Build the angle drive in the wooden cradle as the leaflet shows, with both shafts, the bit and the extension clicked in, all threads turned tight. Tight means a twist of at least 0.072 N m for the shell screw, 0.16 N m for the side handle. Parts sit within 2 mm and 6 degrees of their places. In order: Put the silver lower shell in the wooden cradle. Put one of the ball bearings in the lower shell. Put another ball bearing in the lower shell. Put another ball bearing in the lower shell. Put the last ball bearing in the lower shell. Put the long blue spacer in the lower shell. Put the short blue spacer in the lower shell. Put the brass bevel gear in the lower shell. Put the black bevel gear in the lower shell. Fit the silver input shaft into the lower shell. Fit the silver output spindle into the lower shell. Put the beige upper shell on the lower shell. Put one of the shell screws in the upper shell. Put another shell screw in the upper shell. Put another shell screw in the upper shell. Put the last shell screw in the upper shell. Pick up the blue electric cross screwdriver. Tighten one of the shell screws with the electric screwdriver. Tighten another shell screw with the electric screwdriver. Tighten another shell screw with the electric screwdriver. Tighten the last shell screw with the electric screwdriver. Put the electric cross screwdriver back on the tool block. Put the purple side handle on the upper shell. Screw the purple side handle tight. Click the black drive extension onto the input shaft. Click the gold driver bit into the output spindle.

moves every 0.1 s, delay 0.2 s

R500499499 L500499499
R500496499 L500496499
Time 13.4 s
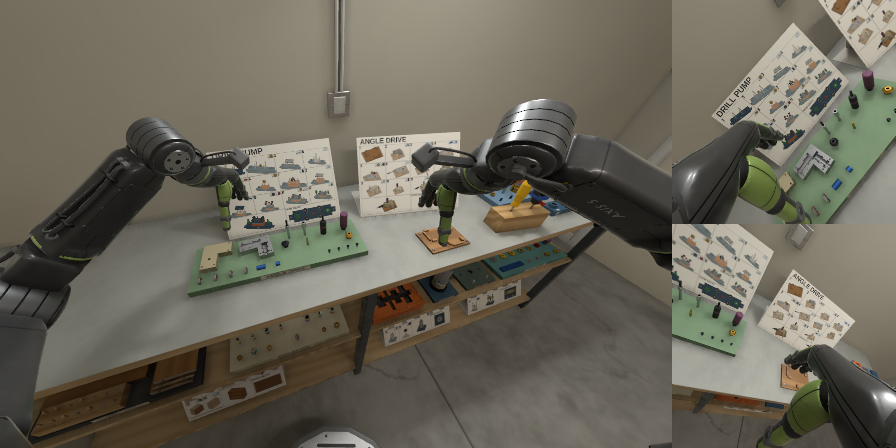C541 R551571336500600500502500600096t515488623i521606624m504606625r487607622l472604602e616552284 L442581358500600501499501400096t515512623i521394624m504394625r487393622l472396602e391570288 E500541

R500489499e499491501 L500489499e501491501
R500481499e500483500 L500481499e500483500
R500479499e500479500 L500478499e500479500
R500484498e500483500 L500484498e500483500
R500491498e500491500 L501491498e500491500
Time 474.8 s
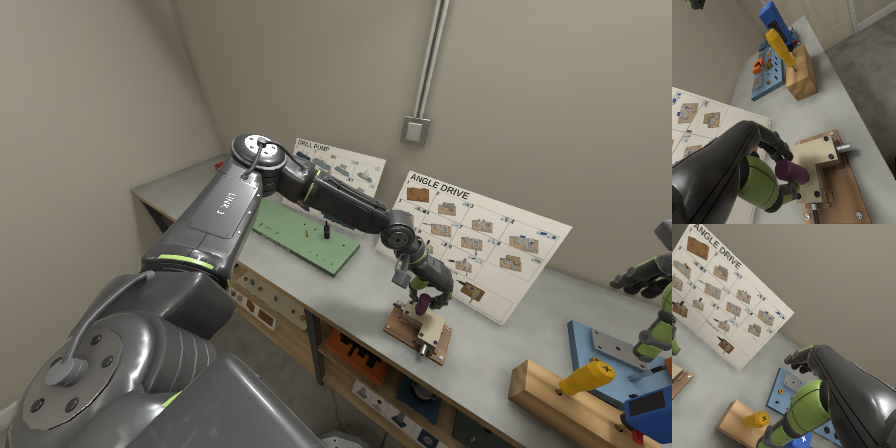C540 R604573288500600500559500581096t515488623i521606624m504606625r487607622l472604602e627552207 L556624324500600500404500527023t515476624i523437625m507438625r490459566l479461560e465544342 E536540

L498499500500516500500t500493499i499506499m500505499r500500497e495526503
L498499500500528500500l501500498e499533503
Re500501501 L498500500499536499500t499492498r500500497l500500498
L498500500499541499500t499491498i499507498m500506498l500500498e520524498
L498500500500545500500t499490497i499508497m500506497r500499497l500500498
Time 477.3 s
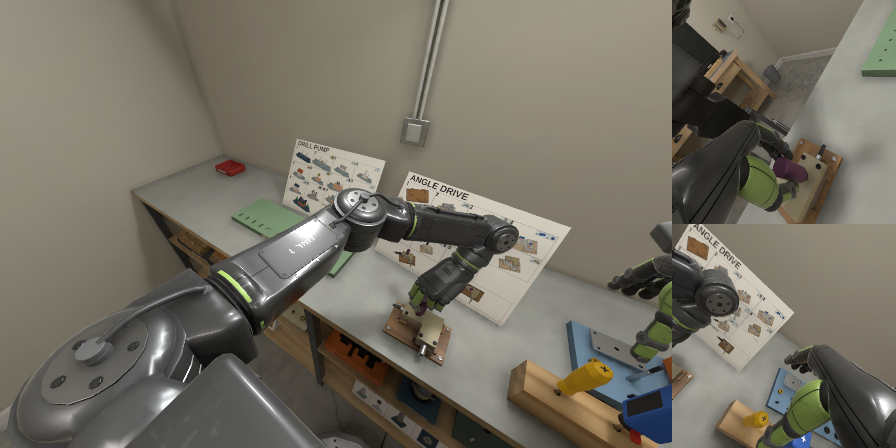C540 R604574288500600500559500581096t515488623i521606624m504606625r487607622l472604602e626553208 L556626325500600500591500542027t515476624i524434626m506433625r491458556l478459551e509561325 E536540

Lm500499500l501501505
L498499499500491500500m500501500e501498500
L498499500500477500500r499500502l500500503
L498499501500463500500r499500502
L498498500500454500500r500500502l500500502
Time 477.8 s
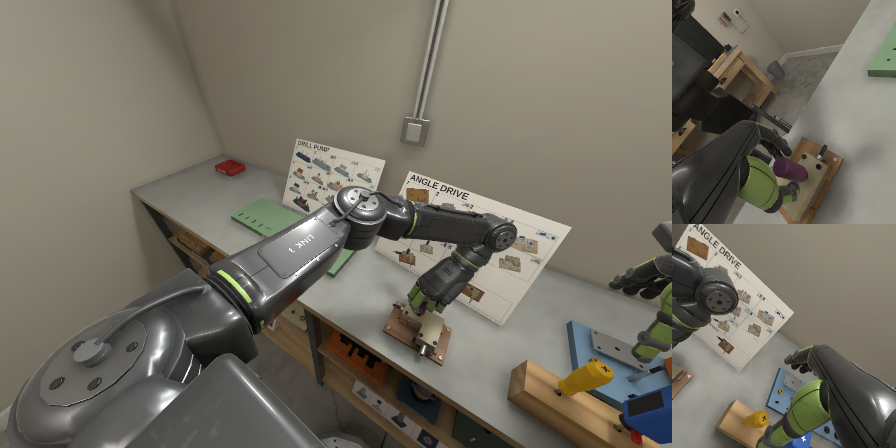C540 R604573288500600500559500581096t515488623i521606624m504606625r487607622l472604602e626552207 L556625325500600500586500550034t515478624i524428626m506428625r491460563l479461557e508560325 E536540

L497499499500450500500e469504520
L498499499500449500500r500500501
L498498499500449499500e458500522
L498498499500449499500
L498498499500449499500
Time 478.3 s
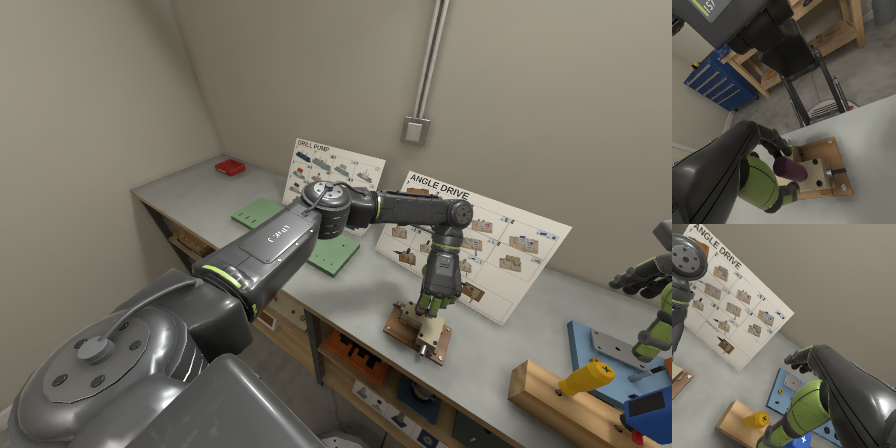C540 R604573288500600500559500581096t515488623i521606624m504606625r487607622l472604602e626552207 L556625325499600501517499599034t515478624i524428626m506428625r490460566l478461559e495562334 E536540

L499499499500448499500e453493513
L499499499500450499500
L499498499500452499500e467481506
L500499498500456499500
L500499498500461499500
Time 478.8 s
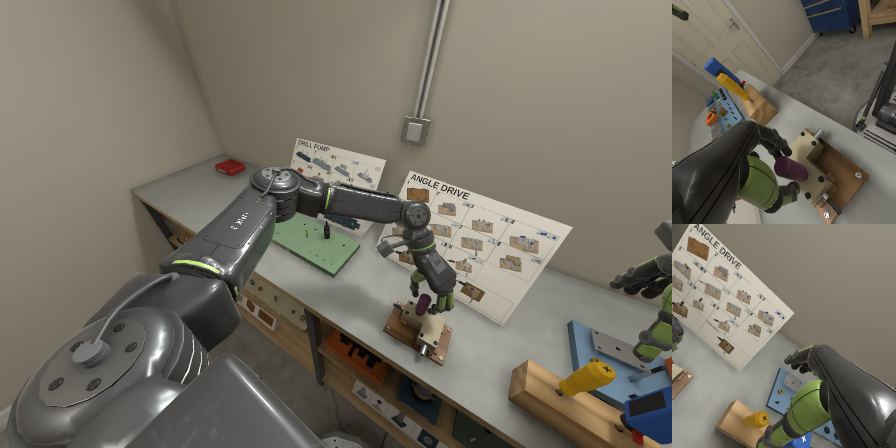C540 R604573288500600500559500581096t515488623i521606624m504606625r487607622l472604602e627552207 L556625325499600501425499566034t515478624i524428626m506428625r490460566l478461560e468557343 E536540

L500499498500468499500t500496500i500506500m500505500e501463497
L500498498500481500500
L499498498500494500500i500506500m500505500
Lt500497501i500506500m500505500
Lt501501500i500506500m500505500
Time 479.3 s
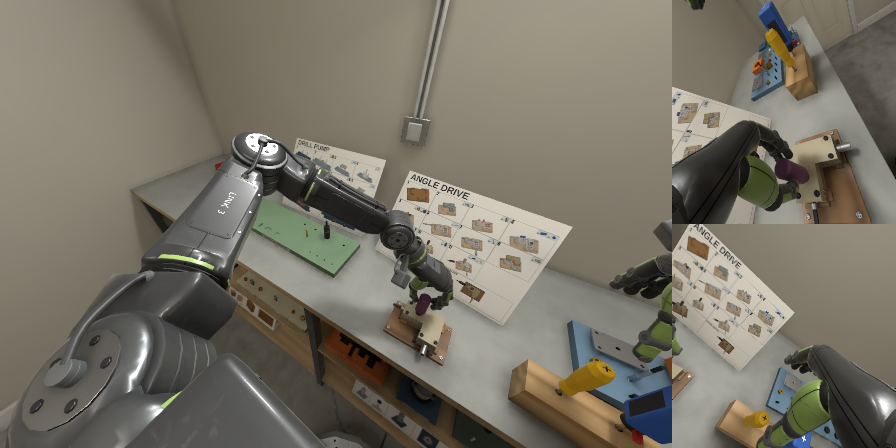C540 R604573288500600500559500581096t515488623i521606624m504606625r487607622l472604602e627552208 L556625324500600500404500527027t514475624i524434626m506433625r490460566l478461560e466543342 E536540

Li500506500m500505500
Lt501498500i499502500m500501500
Lt501492499i499504499m500502499r500500499
Lt501488498i499506498m500504498r500500497l501500497
Lt501486496i499508497m500506497
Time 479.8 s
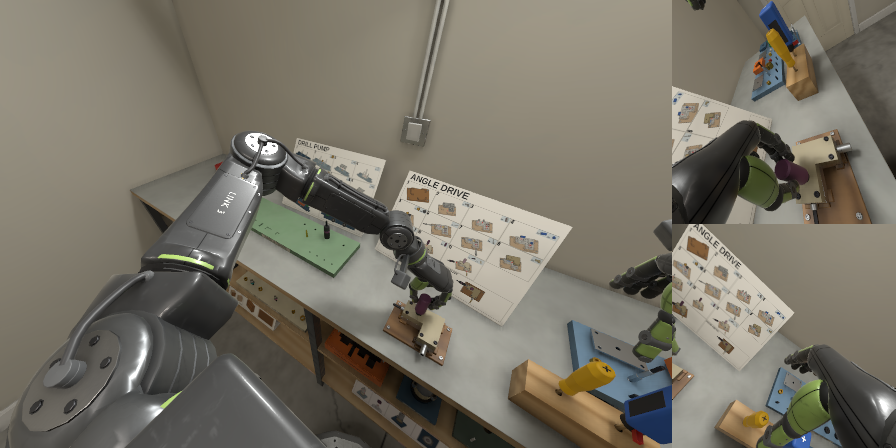C540 R604573288500600500559500581096t515488623i521606624m504606625r487607622l472604602e626552207 L556625324500600500404500527022t515475625i524438626m506437626r490460566l478461560e466543342 E536540

L499499500500503500500r500500497
L499499500500514500500t501487497r500500497l501500498e497524503
L499499500500526500500t500492498i499506498m500504498l501500498
Re500501501 L498499500500536500500t500491498m499503499r500500497l500500498e505544501
L498499500500544500500t500490498i498507498m499504499l500500498
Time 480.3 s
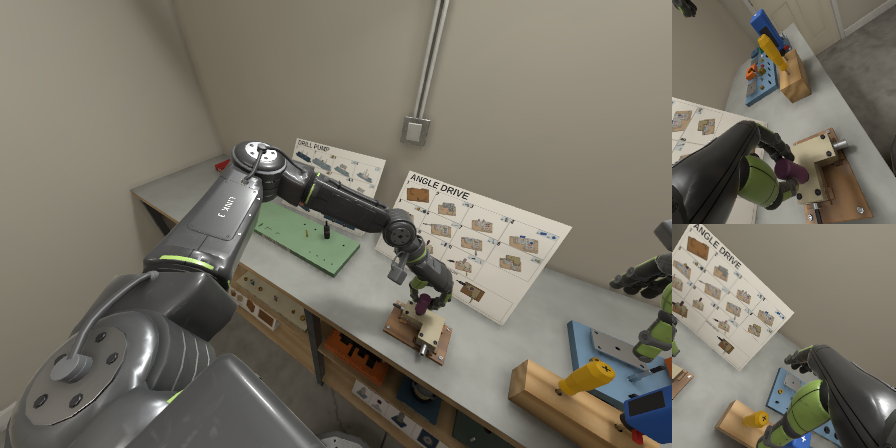C540 R604573288500600500559500581096t515488623i521606624m504606625r487607622l472604602e627552208 L556625324500600501411500545020t515473624i525438626m507438625r490460561l479461555e465551343 E536540

L498500501499550500500t500488497m500505498r500499497l500500498
L498500501500552500500i498509497m500506497l500499498e544513491
L498500501500552499500r500499498
L498499501500552500500l500499499
L498500501501552500500m500506498r499499499l500499499e552498480
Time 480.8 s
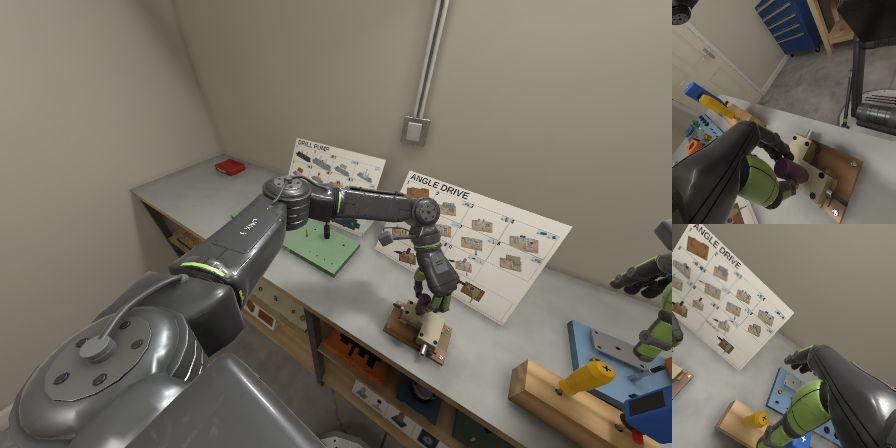C540 R604573288500600500559500581096t515488623i521606624m504606625r487607622l472604602e626552208 L556625324500600500469500595020t515472624i524438626m506437625r490459558l479460552e476563341 E536540

L499500501501553500500e551492476
L499500502501552500500
L499500501501552500500r500499499l500499499
L499500501501547500500e530494480
L499500501501540500500
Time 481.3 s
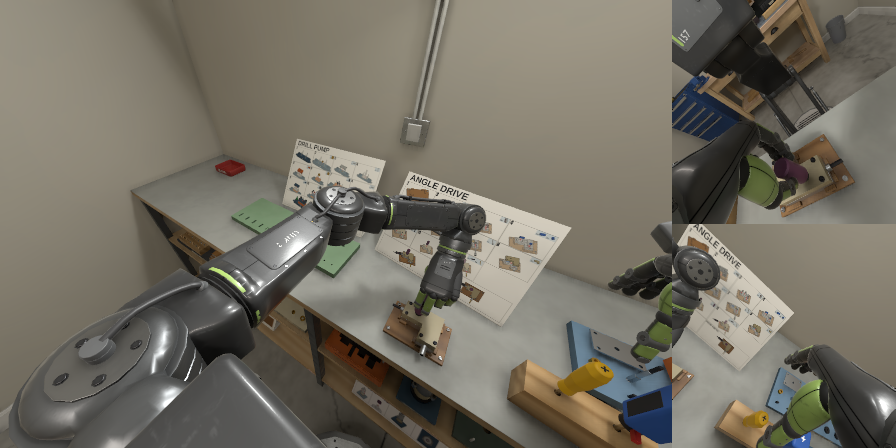C540 R604573288500600500559500581096t515488623i521606624m504606625r487607622l472604602e626553208 L556626325501600499567500574019t515472624i524438626m506437625r490458556l478459551e504563329 E536540

L499500501502527500500
L499500501502512500500
hold
hold
Lt500493498i499506498m500504498
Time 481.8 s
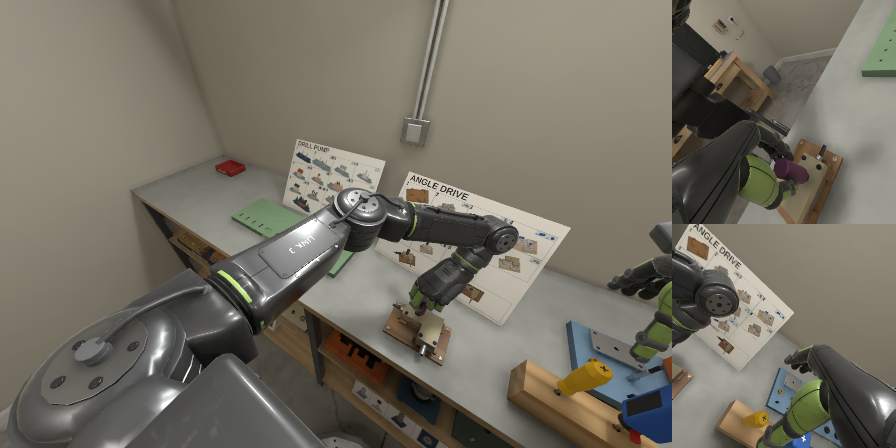C540 R604574288500600500559500581096t515488623i521606624m504606625r487607622l472604602e626553208 L556626325500600500591500541019t515472624i524438626m506437625r490457556l478458551e509561325 E536540

Lt500498500i500501500m500501500
Lt500501500i500498500m500499500
Lt500503500i500496500m500497500
Lt500506500i500492500m500493500r500500501l500500501
Li500492500m500493500r500500503l500502504
Lt501502500i500495500r500501503l500501503
Lm500499500r500502507l501501504
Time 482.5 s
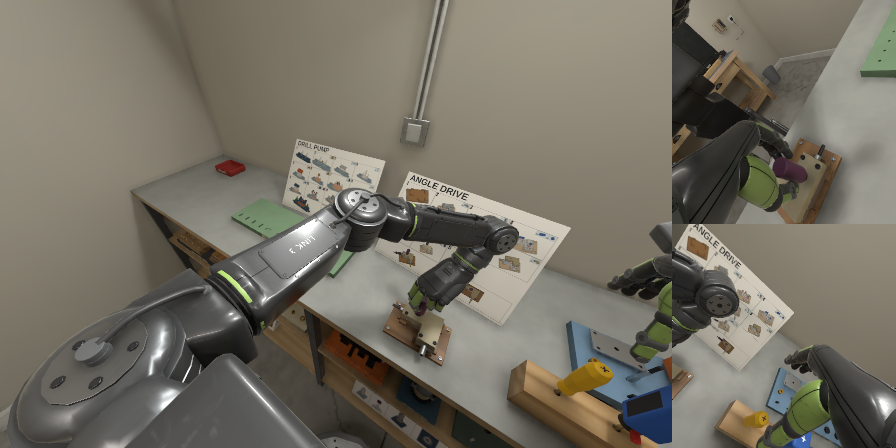C540 R604574288500600500559500581096t515488623i521606624m504606625r487607622l472604602e626553207 L556626325500600500591500542033t514478624i524430626m506430625r490458557l478459552e509561325 E536540

L498498499500496500500i500500499l500500503
L499499499500484500500r500500504l501501505
L499499499500470500500r500500502l501501503
L498499500500460499500r500500502l501501502e483503513
L498499500500454499500
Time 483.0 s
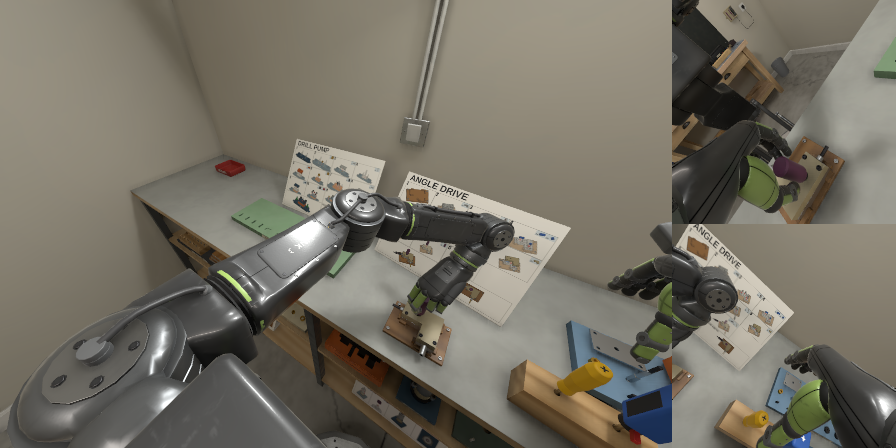C540 R604574288500600500559500581096t515488623i521606624m504606625r487607622l472604602e626553208 L556626325500600501579500561034t515478624i524428625m506429625r490459565l478460559e507563326 E536540

L498498500500452500500
L498497500500452500500e463502520
L498499499500452499500
L499499499500454499500e456500517
L499498499499459499500
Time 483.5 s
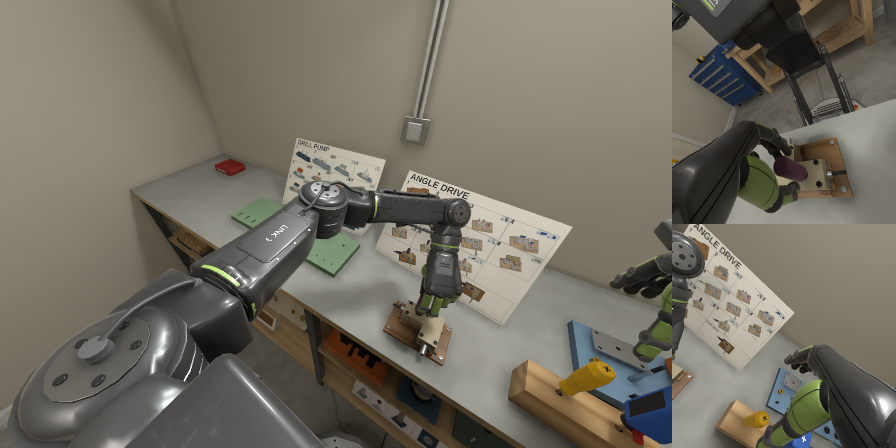C540 R604573288500600500559500581096t515488623i521606624m504606625r487607622l472604602e626552207 L556625325499600501513499599034t515478624i524428625m506429625r490459566l479461559e494562335 E536540

L499498499499468499500t500496500i500504500m500505500
L499499499499483499500e484498504
Lt500496500m500505500
Lt500497500i500504500m500505500
L499500499500500500500t500497500m500505500
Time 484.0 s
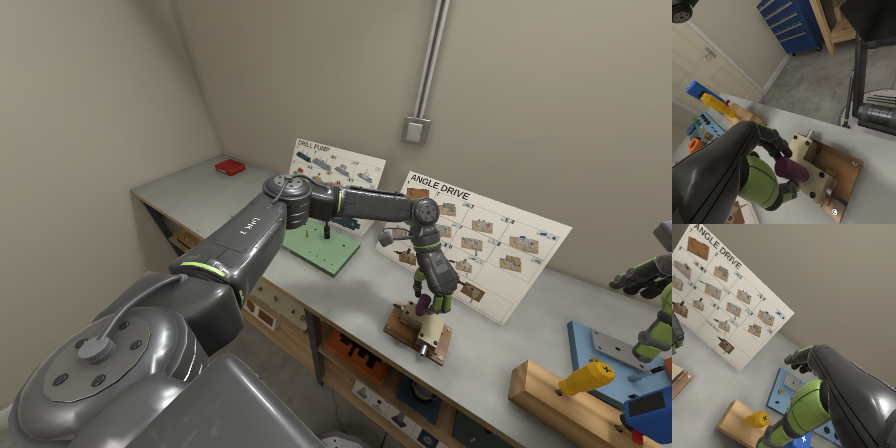C540 R604573288500600500559500581096t515488623i521606624m504606625r487607622l472604602e627553207 L556625325500600500459500591026t515474624i524432625m506434625r490459566l479461559e476562341 E536540

Lt500497500i500504500m500505500
Lt500501500i499504500m500500499
L498499500i499501500m500499499
Lt500495499m500504499
Lt500490498i499503499m500506499r500500497l500500498
L499499500501504500500t500492498i500503499l501500497
L498499500501517500500t501492498i500504499m500506498r500500497
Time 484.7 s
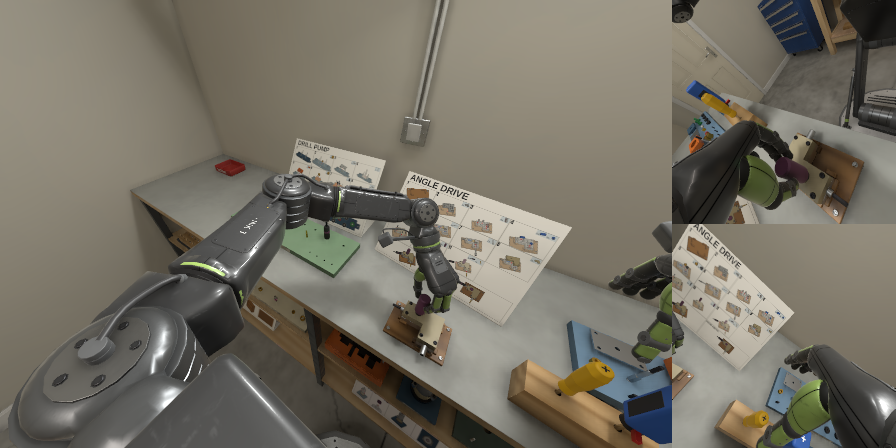C540 R604573288500600500559500581096t515488623i521606624m504606625r487607622l472604602e627553207 L556625325500600500459500591021t515473624i523435625m506437625r490459566l479461559e476562341 E536540

L498500500500530500500r500500497l501499497
L498500500500540500500t500492498i499505499m500507497e541502487
L498500500500546500500t500491498r500500497l500500498
L498500500500548500500t500490497i499505498m500507497r500499497l500500498
L498500500501548500500t500489497i499506498m500508497l500500498e542498477
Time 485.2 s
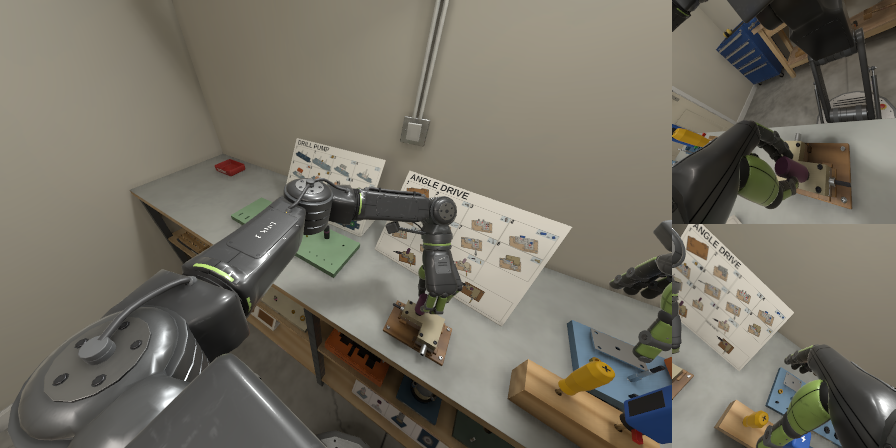C540 R604573288500600500559500581096t515488623i521606624m504606625r487607622l472604602e626552207 L556625325501600500505500600020t516471624i524435625m506437626r490460561l479460555e486562338 E536540

L498500500501548500500r500499497l500499498
L498500501501546500500
L498500501500541500500r500499498l500499499e521495485
L498500501501532500500
L498500501501518500500
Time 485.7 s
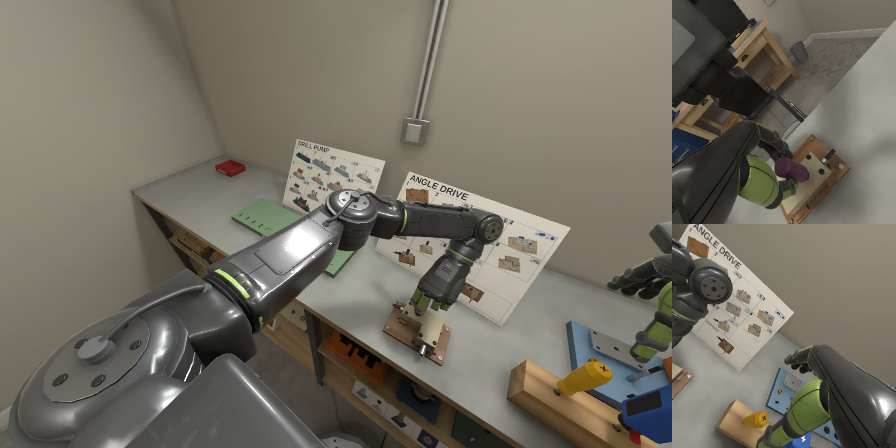C540 R604573288500600500559500581096t515488623i521606624m504606625r487607622l472604602e626553208 L556625325500600499583500555020t516471624i523436625m507437625r490458556l478459552e507561326 E536540

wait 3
Lt498493498i500503499m500504498
Lt499498500i500501500m500501500
Lt500502500i500499500m500499500
Lt500504500i500497500m500497500
Lt500505500i500494500m500493500r500500501l500500501
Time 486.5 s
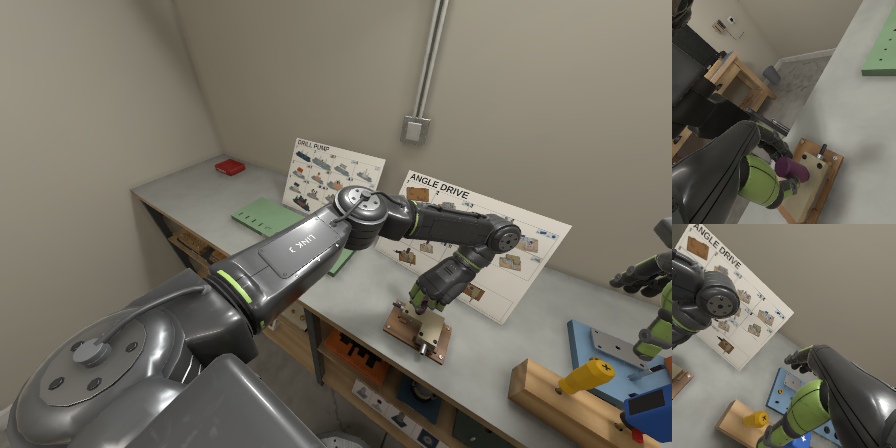C540 R604572288500600500559500581096t515488623i521606624m504606625r487607622l472604602e626552208 L556625325500600500591500541020t518472624i523435625m506438625r490458556l478459551e509560325 E536540

Lt499504500m500491499r500500503
Lt498502500i500497500r500501503l501502505
Lm500498500r500502507l500501503
L499498499500496500500
L498498500500486500500l500500502
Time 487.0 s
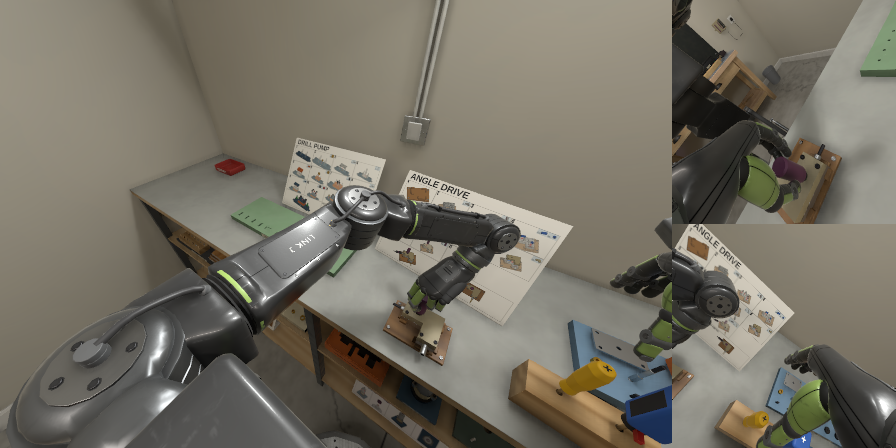C540 R604572288500600500559500581096t515488623i521606624m504606625r487607622l472604602e626552208 L556625325500600500591500541034t517477624i523429625m506428625r490458559l478460553e509560325 E536540

L497499500500476500500r500500502
L497499501500467500500r500500502e487505509
L498499500500464500500l500500502
L499499500500467499500
L498499499500474499500t499496500i500504500m500505500l501501502e484501511
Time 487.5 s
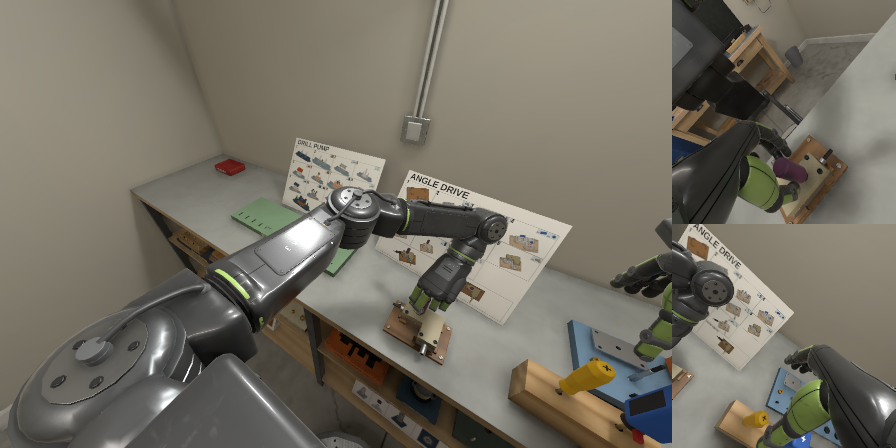C540 R604572288500600500559500581096t515488623i521606624m504606625r487607622l472604602e626552208 L555625325500600500573500568034t516478624i523429625m506428625r490460565l478460557e505561328 E536540

L498499499500486500500
Lt500496500m500505500
L499499499t500497500i500504500m500505500
Lt500497500m500505500
Lt500497500i500504500m500500499
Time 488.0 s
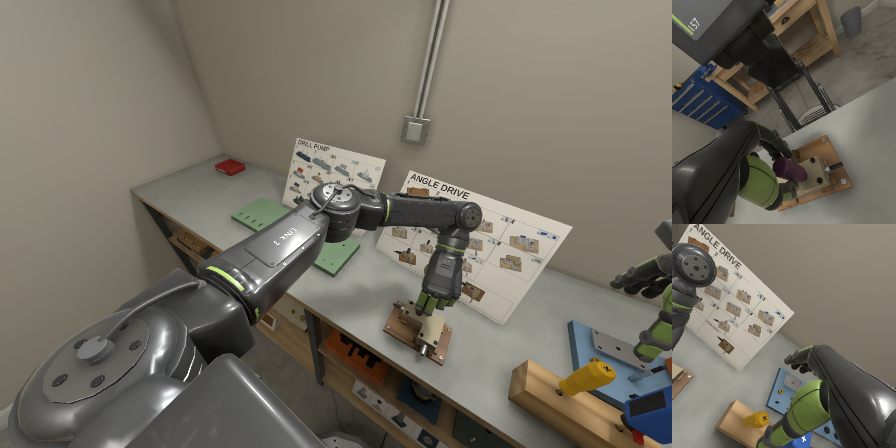C540 R604572288500600500559500581096t515488623i521606624m504606625r487607622l472604602e627552207 L556625325500600500543500590026t515474624i523432625m506433625r490460566l479461559e499562332 E536540

Lt500499500i500499500m500502499
Lt501489497i499504499m500507497r500500498l500499499
Lt502481494i499509497m499511496r500500497l500500497
Ll501500497
L498499500500503500500i499509497m500511496r500500497l501500497
L498499500500511499500r500500497
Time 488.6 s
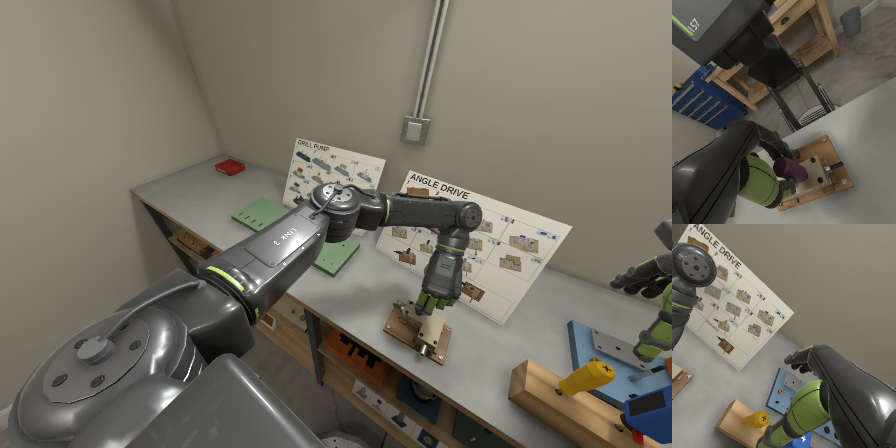C540 R604573288500600500559500581096t515488623i521606624m504606625r487607622l472604602e626552207 L556625325500600500543500590020t515470624i524436625m506435625r491460564l479461557e499562332 E536540

L498499500500520499500t501483495l500500498
L498499500500528500500t500480494i499509498m499511496r500500497l500500498
L498499500500531500500t499477492i498511497m499512496l500500498
L498499501500528500500t498475490i498513496m500513495r499499497l500499498e518494488
L498499501501522500500
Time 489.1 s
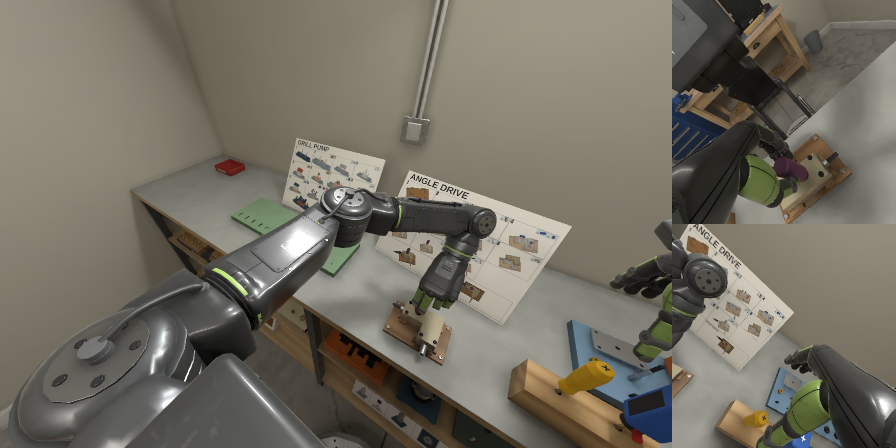C540 R604573288500600500559500581096t515488623i521606624m504606625r487607622l472604602e626552208 L556625325500600500570500571018t519470624i524436625m506437625r491460560l479461554e503562329 E536540

L498499501501512500500t495476491l500499499
L497499501t493476491r500499499l500499499
hold
hold
Lt495484495i499509498m500507497
Lt498496499i500502499m500502499
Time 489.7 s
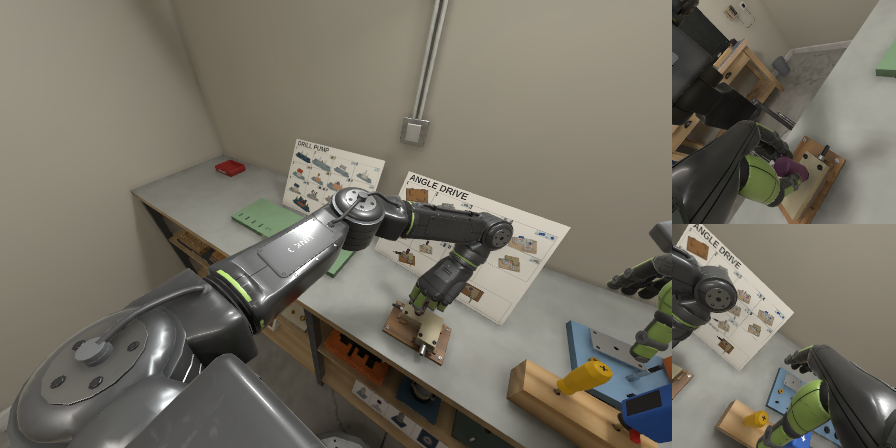C540 R603573288500600500559500581096t515488623i521606624m504606625r487607622l472604602e626553208 L556626325500600500586500551018t521469624i524435625m505438625r490459557l478459551e508561326 E536540

Lt500502500i500499500m500498500
Lt500503500i500496500m500496500
L498499501500500500500t500506500i500493500m500493500r500500501l500501501
Lt497514500i500488500m501485499r500501504l500500503
Lt496512500i500491500m501486499r500501503l500501503
Lt496507500m501493500r500501506l501501506
Lt497502500
